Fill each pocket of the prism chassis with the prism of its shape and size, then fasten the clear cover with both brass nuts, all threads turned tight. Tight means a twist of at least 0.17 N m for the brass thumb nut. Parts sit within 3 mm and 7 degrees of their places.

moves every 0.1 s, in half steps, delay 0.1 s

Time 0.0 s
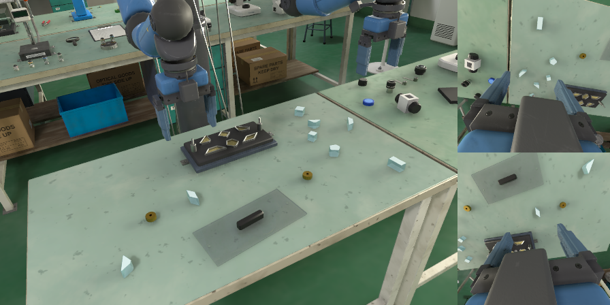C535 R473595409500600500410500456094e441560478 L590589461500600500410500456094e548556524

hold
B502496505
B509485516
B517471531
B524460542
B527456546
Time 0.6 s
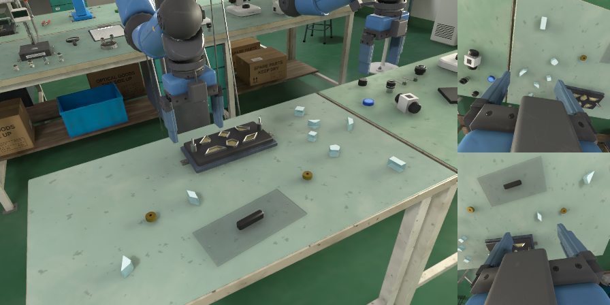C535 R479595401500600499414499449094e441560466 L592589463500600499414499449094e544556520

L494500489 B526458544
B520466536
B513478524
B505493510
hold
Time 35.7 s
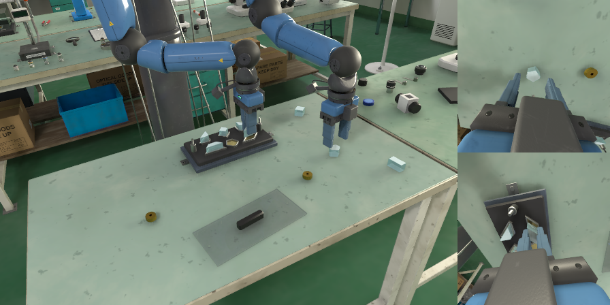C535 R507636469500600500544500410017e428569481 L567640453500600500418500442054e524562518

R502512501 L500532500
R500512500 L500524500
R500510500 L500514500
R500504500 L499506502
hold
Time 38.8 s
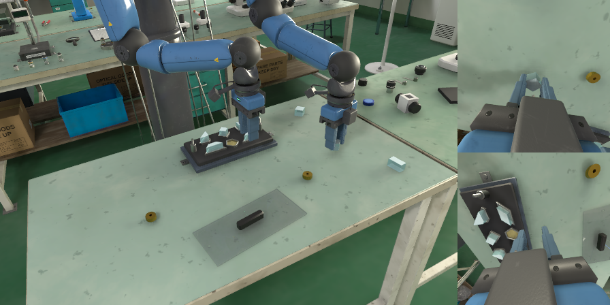C535 R506628445501600501547500412038e433569476 L565638453500600500424500434031e522564520

R495500395499496502500 L446444509500464500500
R495500395497496501500 L432460509501464503500
R495500395498496499500 L426474508501462503500
R494500396500496500500 L422486509500462500500
R496502397497496501500 L419494510500464500500
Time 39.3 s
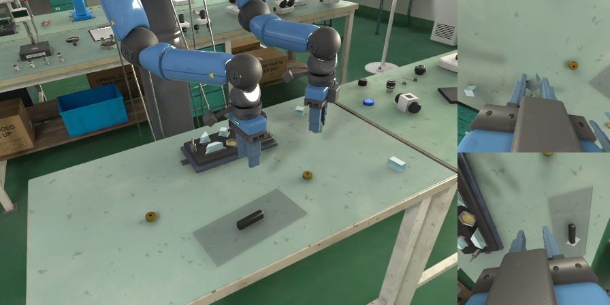C535 R504628416500600501550501414038e442565463 L549626456500600500452500412031e513567528

R496508397497496501500 L418498512500464500500
R496516402500496500500 L420498512499462502500
R496530421500496500500 L421500511499462502500
R497542448498496499500 L421500511500462500500
R499540473 L419500510500464500500
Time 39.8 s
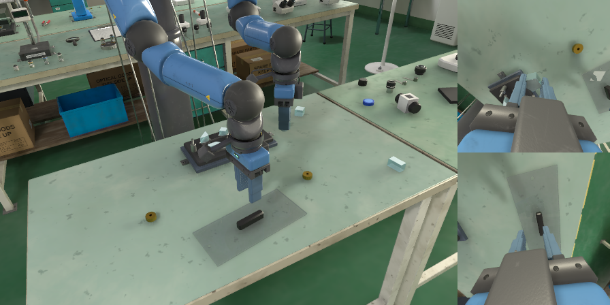C535 R503632393500600501553501415038e449558449 L529626458500600500482500402031e507569536

R500530491 L420500512501464503500
R500514500 L420498512499462502500
L420500512499462502500
L421504511499462502500
R500500500 L425512510500464500500
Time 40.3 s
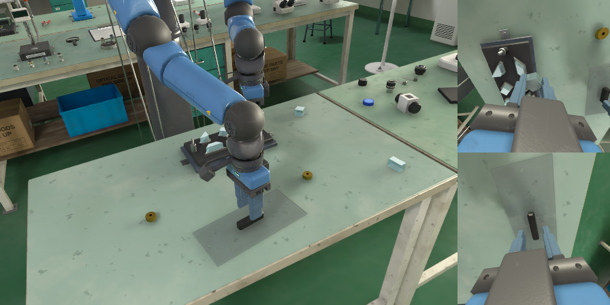C535 R503639389500600500554500416038e452555445 L504626462500600500521500402031e504570542

L442526507500468500500
L463538503501472503500
L481536503501482503500
L496528500
L500514500
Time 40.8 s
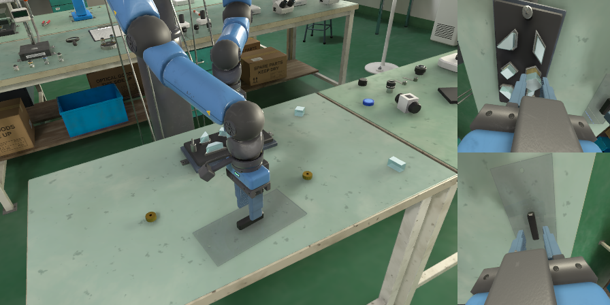C535 R503639389500600500554500416038e452555445 L493634463500600501544501410031e503570542

hold
hold
L500500500
R500502500 L500502500500500500504
R500514500 L500506500
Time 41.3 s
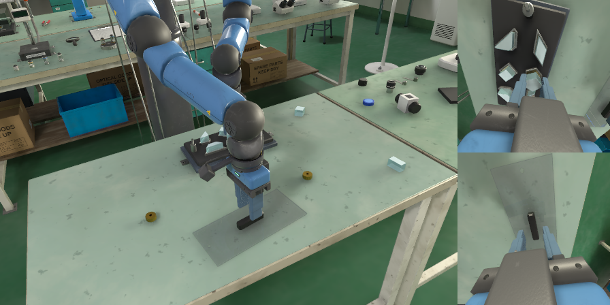C535 R503639389500600500554500416038e452555445 L493635463500600500544501410031e503570542

R500526500 L500510500
R499532502 L500512500
R499532502 L499512502
R500524500 L499512502498500499500
R500514500500498500494 L500512500
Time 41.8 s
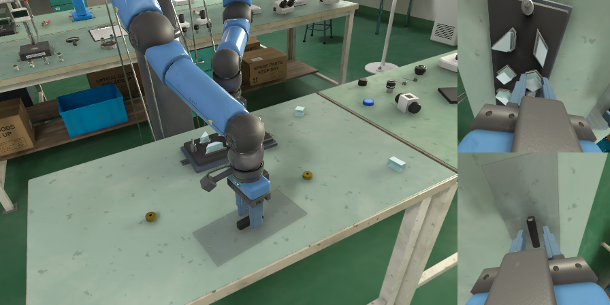C535 R503646389500600500554500416038e454552443 L493638463500600500544500410031e503570542

R500506500
hold
R499502502
R500502500500500500494
R500500500
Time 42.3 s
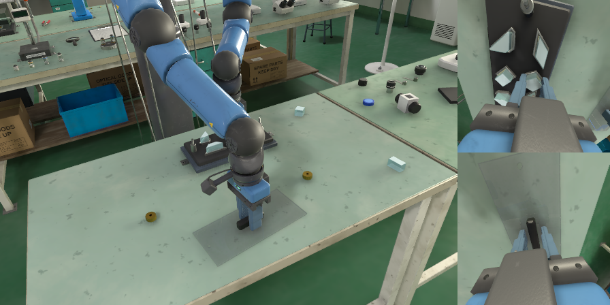C535 R503648389500600500555500416026e456550441 L493639463500600500544500410031e503570542

R500498500500500500494
hold
R500500500500500500494
hold
R500500500500500500494
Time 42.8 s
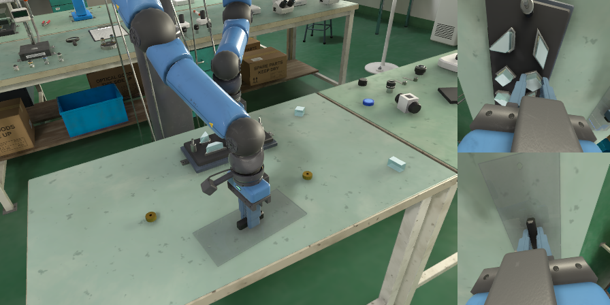C535 R503648389500600500555500416016e456550441 L493639463500600500544500410031e503570542

hold
L500502500500500500513
hold
hold
hold
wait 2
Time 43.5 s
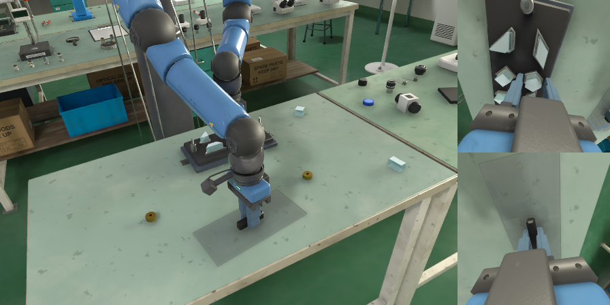C535 R503648389500600500555500416016e456550441 L493640463500600500544500410044e503570542

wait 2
L500480500
L503460499
L518442495500494500500
R500498500 L539432487502490501500
R500484500 L566452475502488501500
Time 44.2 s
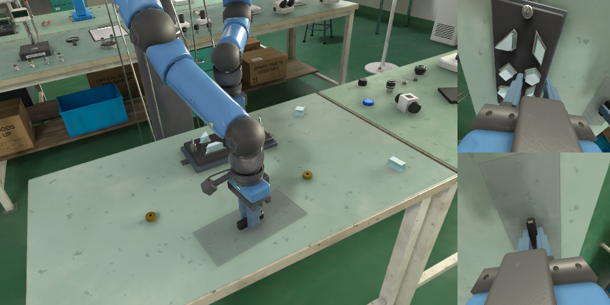C535 R503648389500600500555500416016e456550441 L495632463500600499545500411044e503570543

R499462502500502500500 L589482468501486498500
R499438513 L599496465501484498500
R497418527500502500500 L598500467500486500500
R491422553500504500500 L598500467498486499500
R487436578500504500500 L601500466499484497500
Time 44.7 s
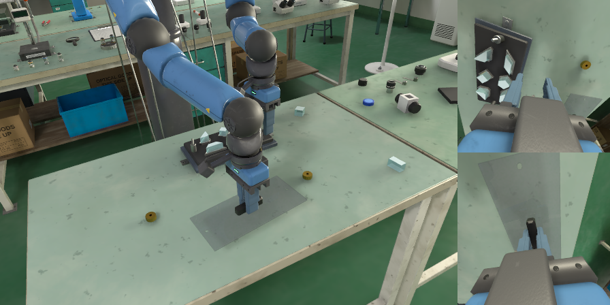C535 R502633393501600500553500415016e447560453 L520626453499600500557501418044e507568531

R484460594500504500500 L601500464501484498500
R485478601502504501500 L602498463500486500500
R484492605502504501500 L602498463500486500500
R484498605502504501500 L600500464499484497500
R483500606502504501500 L589500468499486497500
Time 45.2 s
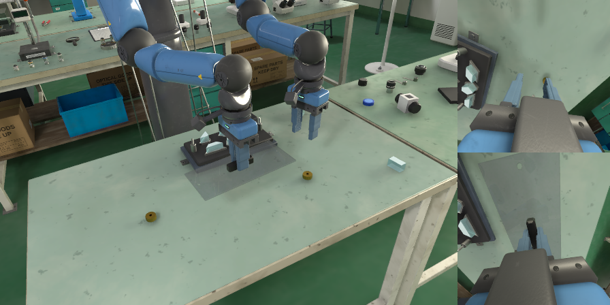C535 R498625420500600500550500413016e434568471 L549626443499600500569501428044e519562515

R483500606500504500500 L576498473499488497500
R481500606500504500500 L555498481500492500500
R481500606502504501500 L534498489500496500500
R484500605502504501500 L515498496
R485500603501504498500
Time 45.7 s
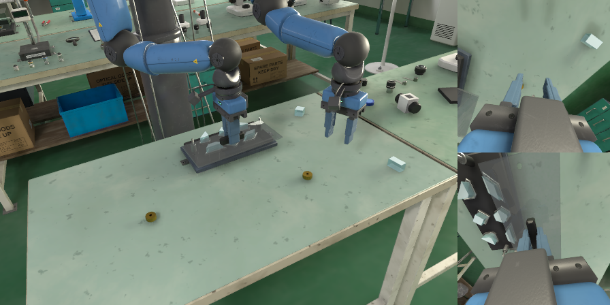C535 R493625448500600500546500411016e419570482 L565625437499600500575501433044e527557507

R484500594501504498500 L500500500
R486500579
R493508554502502501500
R498514528
R500510511
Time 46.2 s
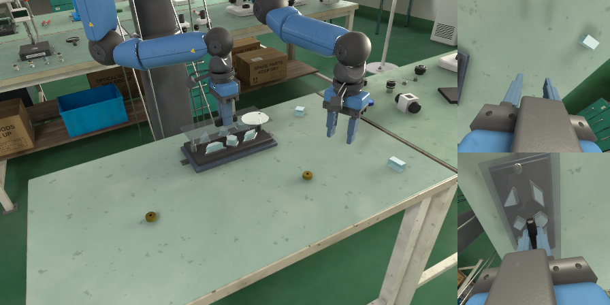C535 R490627469500600500544500410016e411570484 L565625437500600500575500433044e527557507

hold
R500500500
hold
hold
R502502501
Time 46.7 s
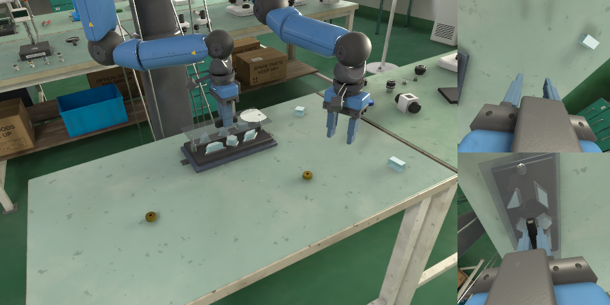C535 R490628469500600500544500410016e411570484 L565626437500600500575500433044e527557507

R502508501
R500510500
R500510500
R500512500
R500516500
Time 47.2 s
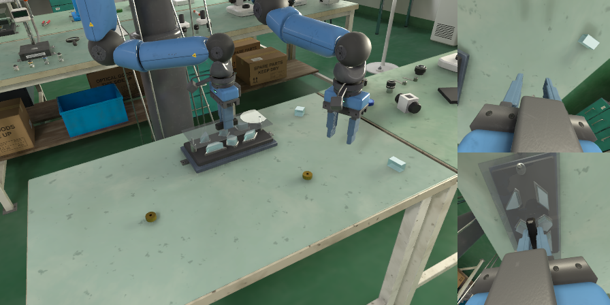C535 R490630469500600500544500410016e411570484 L565626437500600500575500433044e527557507

R500516500
R500516500
hold
R499502502
hold
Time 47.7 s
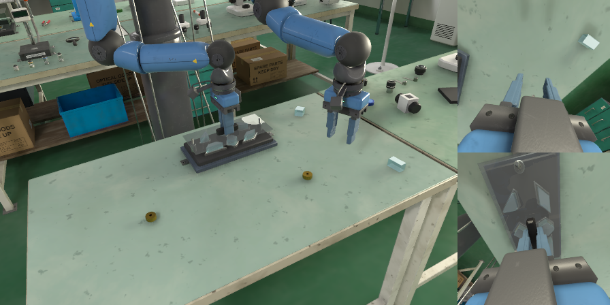C535 R490634469500600500544500410016e412570484 L565626437500600500575500433044e527557507

hold
R500502500500500500519
hold
hold
hold
hold
